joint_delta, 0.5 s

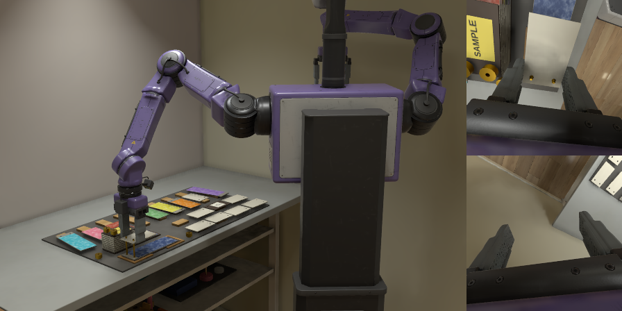R joints 143 19 60 82 102 113 -167, 483 -76 461, 0 0 -100, 0 100 0, 94. L joints 125 37 -70 124 99 -47 -1, 67 563 74, 0 0 -100, -63 -77 0, 55. Torso joints 825. Base. Camera -1448 280 678, 97 -1 -24, -1 -100 -1

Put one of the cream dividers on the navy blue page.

L495517517492512515482492
